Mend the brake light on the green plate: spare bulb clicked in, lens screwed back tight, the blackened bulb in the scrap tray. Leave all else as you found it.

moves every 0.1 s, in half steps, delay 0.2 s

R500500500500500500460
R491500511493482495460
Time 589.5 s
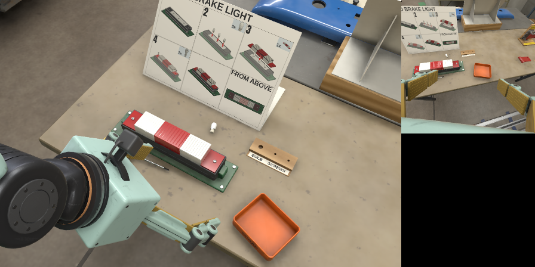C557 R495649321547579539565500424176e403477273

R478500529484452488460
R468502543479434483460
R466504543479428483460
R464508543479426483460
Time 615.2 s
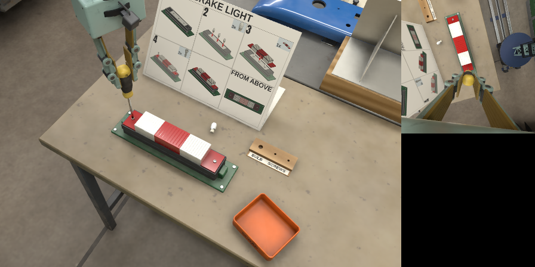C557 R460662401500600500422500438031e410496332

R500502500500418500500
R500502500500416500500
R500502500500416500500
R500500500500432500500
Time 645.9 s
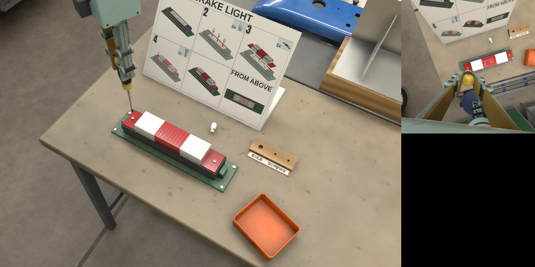C557 R461653399501600501551500414031e407492327

R526498486500584498500
R526500484500584498500
R526498484498584498500
R528500484498584498500
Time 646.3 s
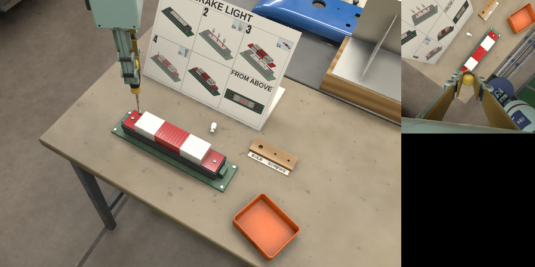C557 R467654396499600500492500400031e410493325

R526500484500584500500
R526500484500584498500
R528500484500584498500
R528500486500584500500
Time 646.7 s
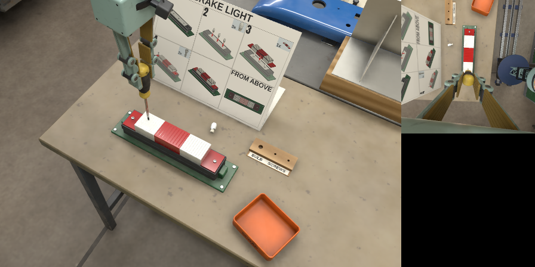C557 R473654393500600500435500424031e413494324

R528500484500584500500
R528498484500584500500
R528500484500584498500
R528500484498584498500
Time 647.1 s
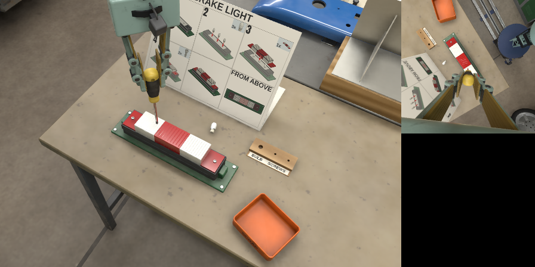C557 R479653390500600500403500477031e416494323

R528500484498584498500
R528500484500584500500
R528500484500584500500
R528500484500584498500
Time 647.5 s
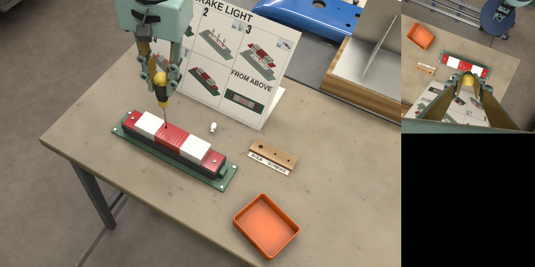C557 R485653386500600500408500539031e419495322

R528500484500584498500
R528498484500584498500
R528498484500584498500
R528500482500584500500
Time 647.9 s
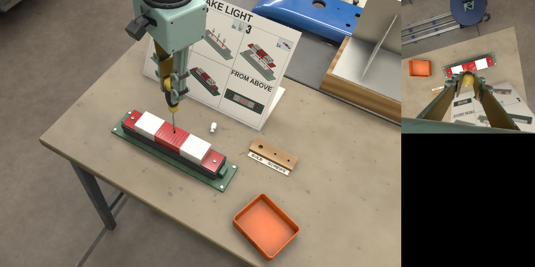C557 R491654383500600500449500586031e423496320

R528500480500584500500
R528500482500584500500
R528500484500584498500
R528500484500584498500
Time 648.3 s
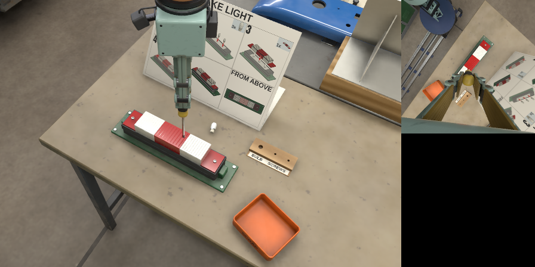C557 R497654379500600500509500600031e426497318

R528500482500584498500
R528500482500584500500
R528500482500584500500
R526500482500584498500
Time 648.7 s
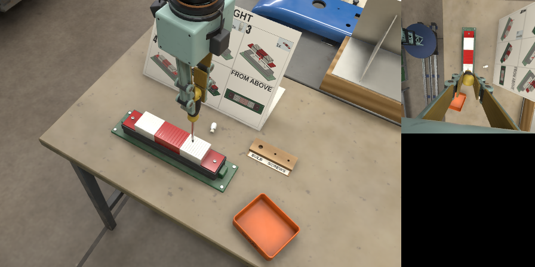C557 R503653375500600500566500575031e429498317

R526498482500584498500
R528500482500584498500
R537506477500584500500
R543514474500584500500
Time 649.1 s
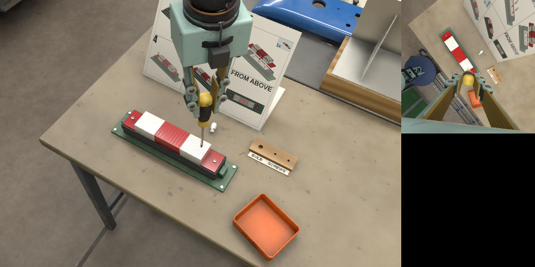C557 R508654372500600500598500522031e432499315

R532530480500584500500
R513544492500578498500
R500534500497548496500
hold
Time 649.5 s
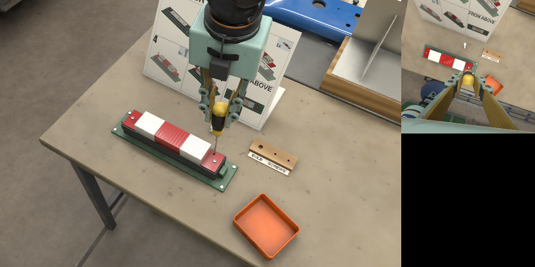C557 R516657367499600500592501460031e438502314

R498498500500502498500
hold
hold
R500502500500500502500
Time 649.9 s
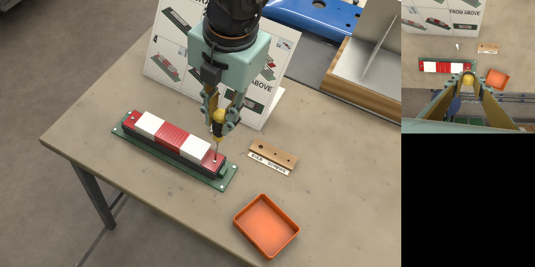C557 R516661367501600500581499441031e439503316

R498504502
R498510502
R500512500500494500500
R502510500500466500500
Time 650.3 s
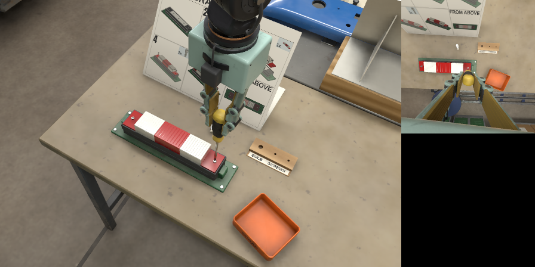C557 R516661367500600500581500441031e439503316

R500506500500436502500
R500504500500420500500
R500504500500416500500
R500504502500416500500
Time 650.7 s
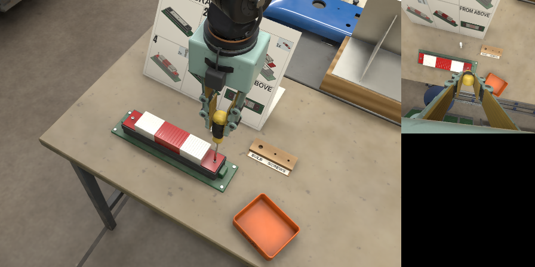C557 R516663367500600500593500462031e440504316

R500504502500418502500
R500504500500416500500
R500504500502416500500
R500504502500416500500
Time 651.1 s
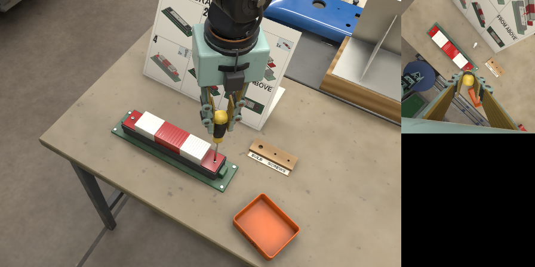C557 R516663367500600499597500522031e440504316

R500504502500416500500
R500504502500416500500
R500504500502416500500
R500504502500418502500
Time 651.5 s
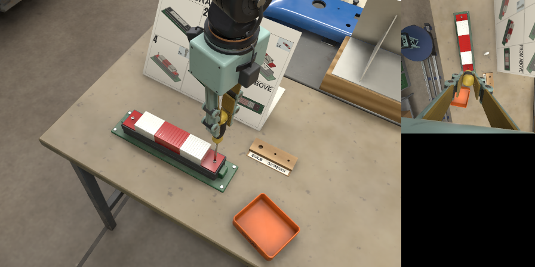C557 R516663367500600499566500575031e440504316

R500504502500418500500
R498504502500416500500
R498504500502416500500
R500504502502416502500
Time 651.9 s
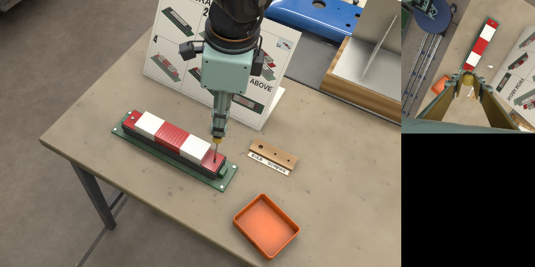C557 R516663368500600499511501599031e440504317

R500504502502416502500
R498504502502416500500
R498504500502416500500
R498504502502416500500
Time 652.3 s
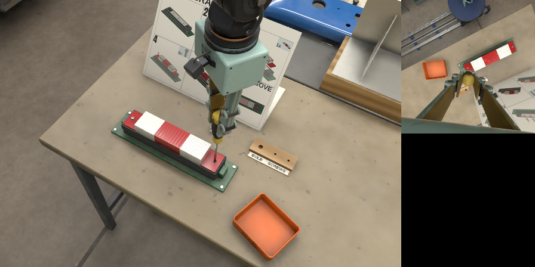C557 R516663368500600499451500587031e440504317

R500504502502416502500
R498504500502416502500
R498504500502418502500
R498504500502418502500
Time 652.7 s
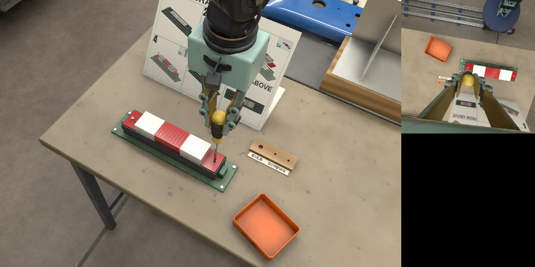C557 R516663368500600499409501542031e440504317

R498504500502416502500
R500504500502416502500
R500504500502416502500
R500504500502416502500
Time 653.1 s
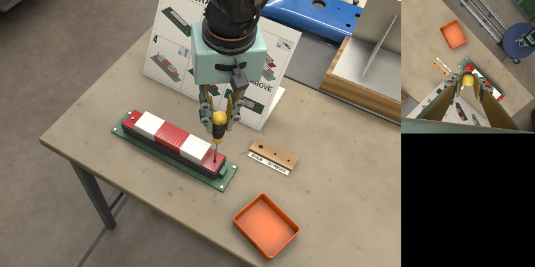C557 R516663368501600499402500482031e440504317

R498504500502416502500
R498504498502416500500
R498504500502416500500
R500504500500416502500
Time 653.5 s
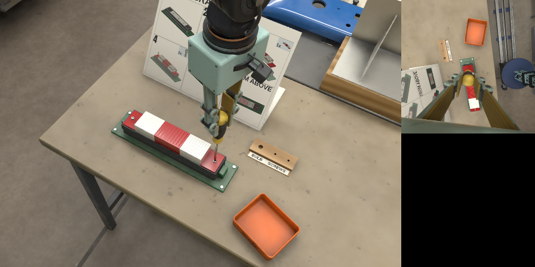C557 R516663367500600499431500428031e440504316

R502504500500432502500
R500504500502464502500
hold
hold
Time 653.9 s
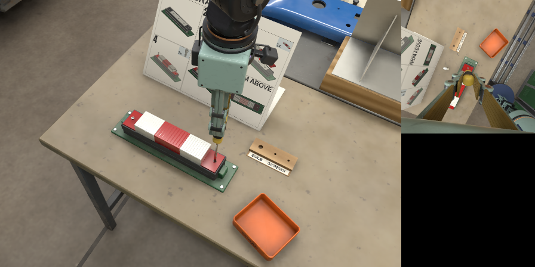C557 R516663367500600499482499402031e440504316

R498496500
R498488500502506500500
R500488500502536500500
R502494500500566502500
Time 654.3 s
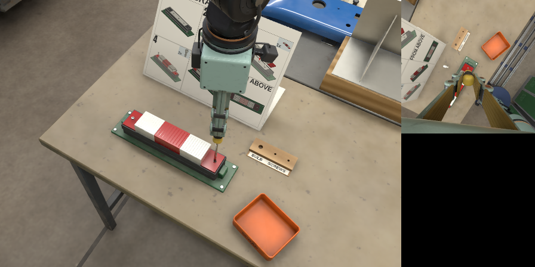C557 R516662367500600499486499401031e439504316

R500500502500580502500
R500500502500582500500
R498500500500582500500
R500500500500582500500
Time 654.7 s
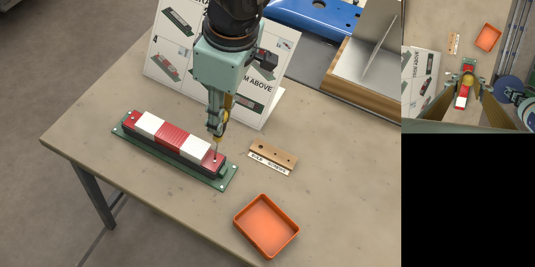C557 R516661367500600500448500415031e439503316

R500498502500584500500
R500498502500584500500
R500500500500582500500
R500500500500582500500
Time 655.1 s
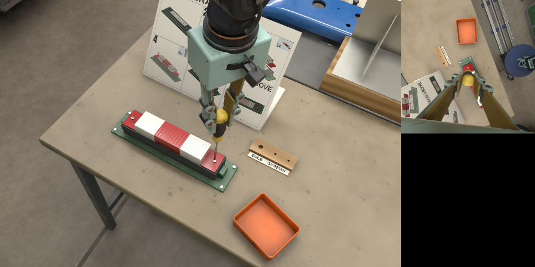C557 R516661368500600500408500461031e439503316

R502500500500584500500
R502500502500584500500
R502500502500582500500
R500500500500582500500
